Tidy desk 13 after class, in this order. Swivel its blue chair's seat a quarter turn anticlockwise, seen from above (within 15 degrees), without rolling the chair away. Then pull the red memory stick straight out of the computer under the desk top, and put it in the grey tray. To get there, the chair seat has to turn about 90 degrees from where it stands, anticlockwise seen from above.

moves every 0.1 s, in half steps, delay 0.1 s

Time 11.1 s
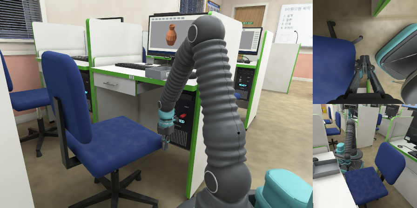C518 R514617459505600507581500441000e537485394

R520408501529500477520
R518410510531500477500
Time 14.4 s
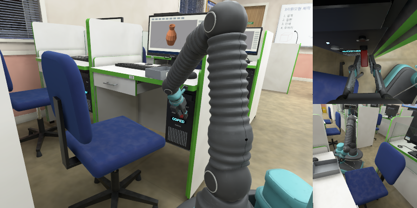C518 R536587485536579550581500441018e542482384

hold
hold
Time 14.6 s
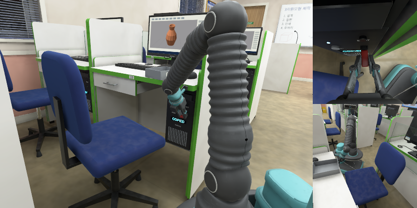C518 R536587485536579550581500442018e542482384

hold
R499500494
R494500489
R491500481
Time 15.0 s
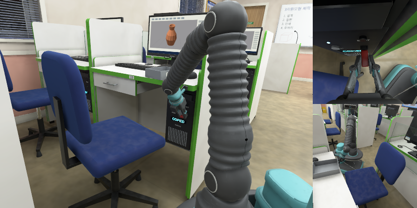C518 R536587485536579550581500442018e542482384

R486500476
R483498470
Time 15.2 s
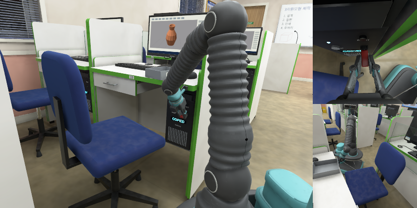C518 R536587484536578551581501442018e542482383

R479498467
R480500473500500500500
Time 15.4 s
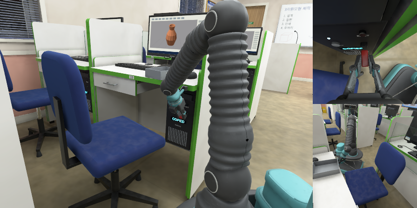C518 R533587481536579550581500441018e542481381

R482500476
R487500482
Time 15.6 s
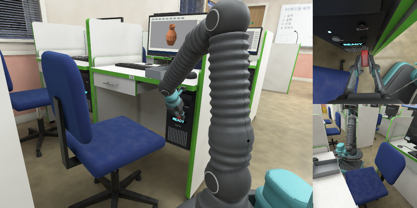C518 R531587478536579550581500441018e542481380

R492500487
hold
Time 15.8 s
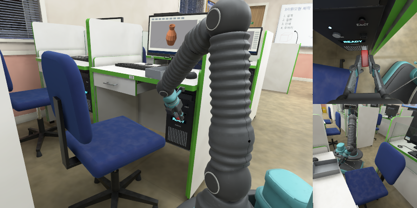C518 R530587476536579550581500441018e542481379

R498500498
hold
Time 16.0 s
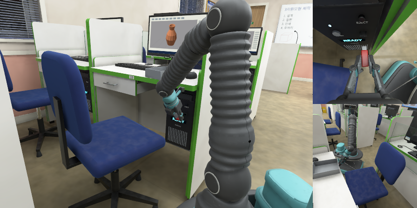C518 R530587475536579550581500441018e542481379

R500500500
R500498500
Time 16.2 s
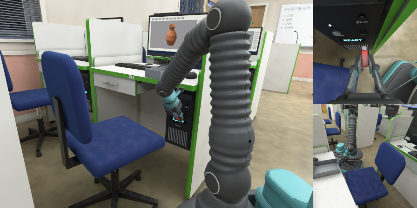C518 R530587475536579550581500441018e542481379

R496490499
R492480499
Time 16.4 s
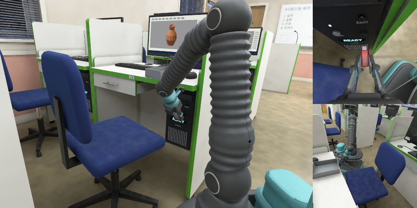C518 R529586475536579550581500441018e542481378

R484462498498500500500
R476444500
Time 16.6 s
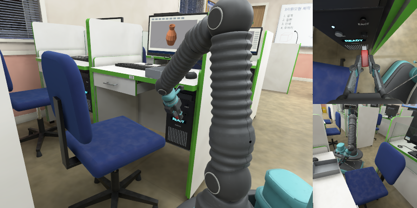C518 R528583475536579550581500441018e543481377

R468424501496500503500
R464410501496502503500
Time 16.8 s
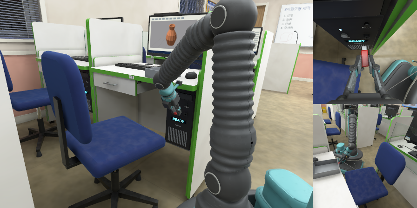C518 R525575475536580549581500441018e544480374

R462402504496502503500
R463402508496500503500
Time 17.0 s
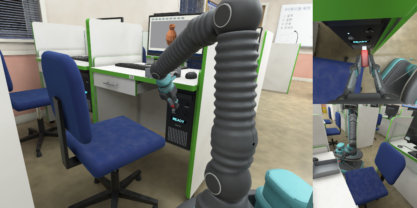C518 R520565476535581547581500441018e545480371

R464402514496500503500
R466404519496500503500
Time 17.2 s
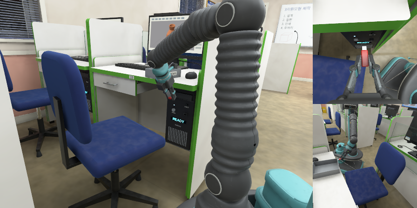C518 R516554477534582546581500441018e545480371

R470406529496500503500
R474408540496500503500
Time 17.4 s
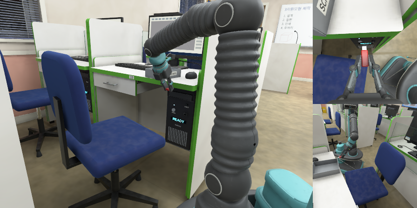C518 R513544479533583545581500441018e544480372

R478412554
R481418563496500503500
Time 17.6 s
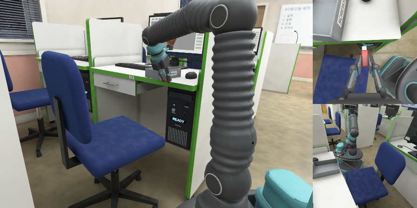C518 R510534485532584544581500441018e541481377

R485432575496500503500
R485444587496500503500
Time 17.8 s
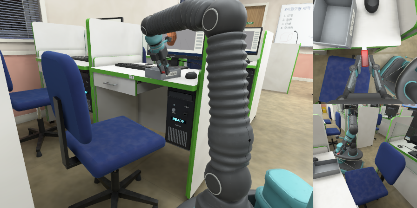C518 R509526492531585542581500441018e538482384

R484464597494500503500
R484480599495500505500
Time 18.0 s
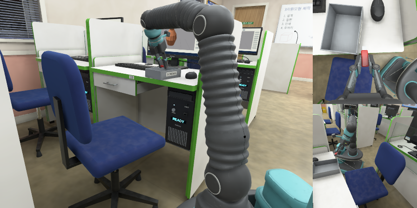C518 R507521502530587540581499441018e533486394

R488496593495500505500
R488504581497500505500
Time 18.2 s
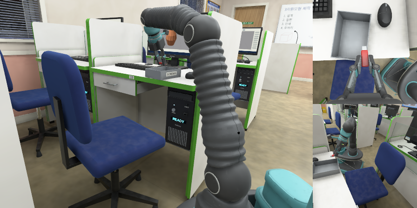C518 R505520512528588538581499441018e530491405

R490510566496500503500
R494510552496500503500
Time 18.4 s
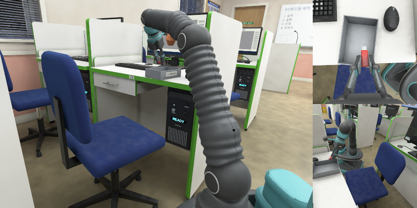C518 R504521519527589536581499441018e527497414

R495508535
R497504521
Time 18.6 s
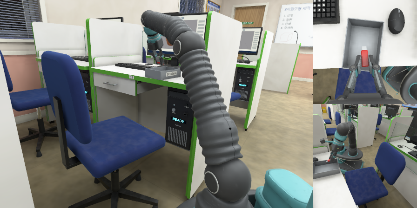C518 R503522523526590535581499441018e525501419

hold
R500500502
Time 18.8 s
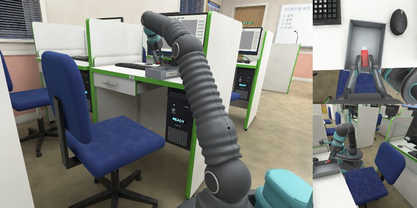C518 R503522524526590535581499441018e525502420

hold
hold
R503506504
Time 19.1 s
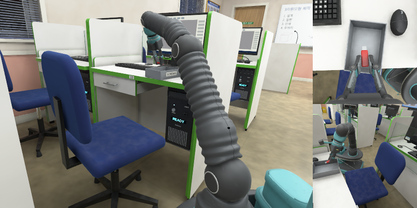C518 R503522524526590535581499441018e525501420

R505514505
R507530509
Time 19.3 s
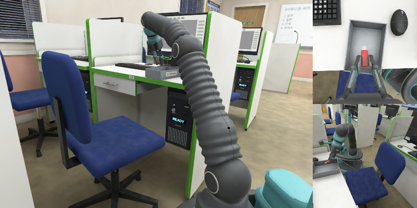C518 R503524525526590535581499441018e525501420

R510540513
R510546515
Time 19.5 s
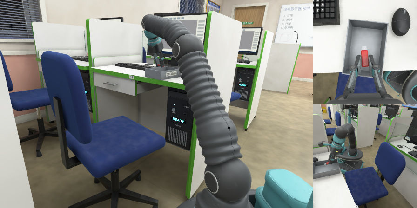C518 R504528526527590535581499441018e526501420

R508544511
R507540509
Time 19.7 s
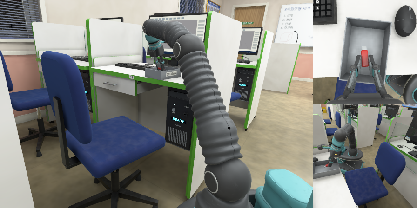C518 R505533527526590535581499441018e526501420

R505534507
R503524506
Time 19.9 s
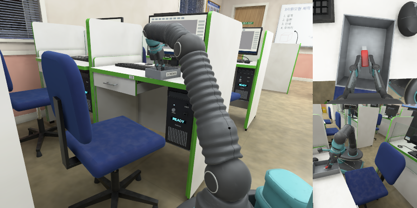C518 R506537528526590535581499441018e527501420

R502514502
R502506500
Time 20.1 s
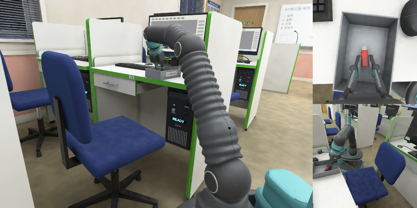C518 R506539529526590535581499441018e527501420

hold
hold
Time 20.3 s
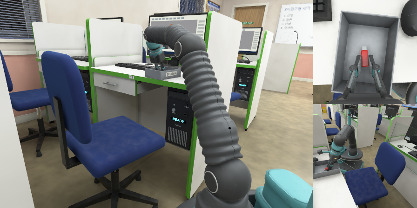C518 R506539529526590535581500441018e527500419

hold
R500500500500500500510
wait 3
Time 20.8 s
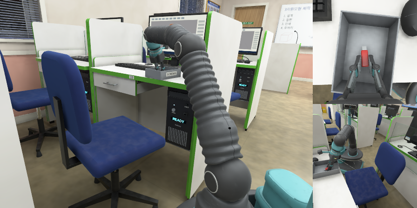C518 R506539529526590536581500441019e527500419

hold
hold
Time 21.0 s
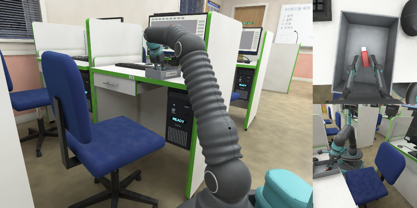C518 R506539529526590535581500441028e527500419

R500494498
R497484494
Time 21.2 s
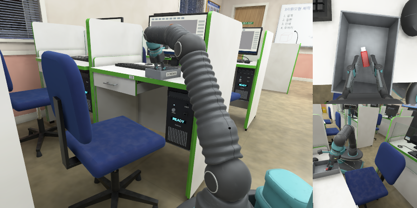C518 R506539529526590535581500441028e527500419

R492464487
R488444475
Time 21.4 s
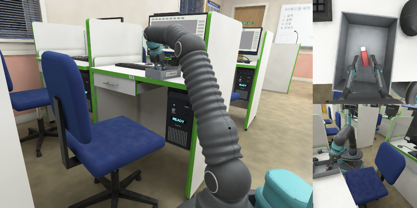C518 R506537528526590535581499441028e527500419

R486428460500500500514
R486422444
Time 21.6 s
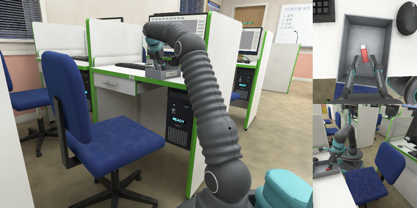C518 R505530525526590536581500441028e526499417

R488426431500500500532
R489438427
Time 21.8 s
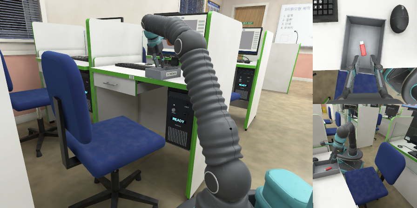C518 R503522518526590536581500441029e527496412

R492454430498500500535
R495468440
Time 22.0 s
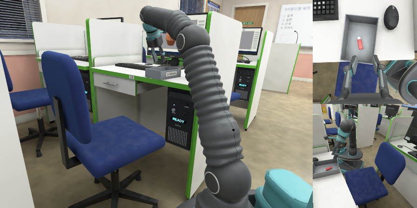C518 R502516510526590536581500441058e528492406

R497478454
R498488470
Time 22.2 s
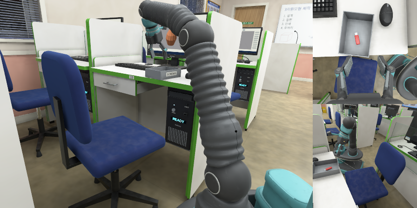C518 R501513504526590535581500441068e529490402

R500494486
R499498494
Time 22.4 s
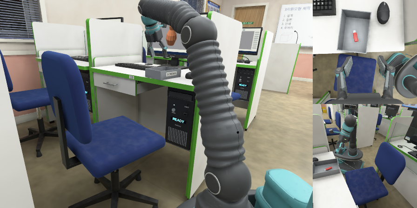C518 R501512502526590535581500441068e530489400

hold
hold
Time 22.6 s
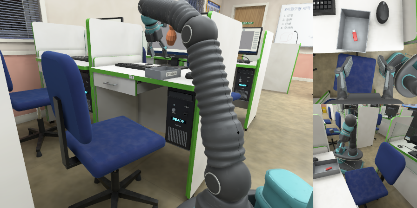C518 R501511502526590535581499441068e530489400

hold
hold
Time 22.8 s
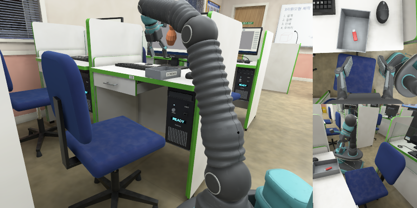C518 R501511501526590535581499441068e530489400

hold
hold
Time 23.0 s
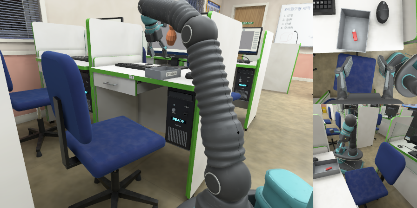C518 R501511501526590535581499441068e530489400

hold
hold
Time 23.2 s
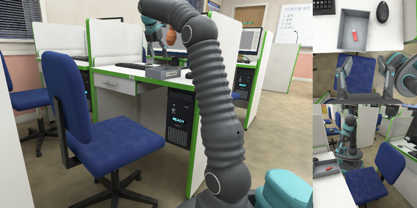C518 R501511501526590535581499441068e530489400

hold
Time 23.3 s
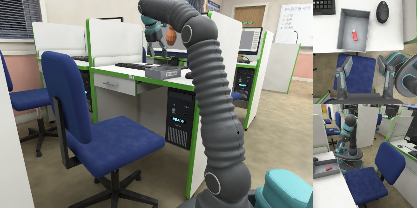C518 R501511501526590535581499441068e530489400

R500500500
hold
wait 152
done
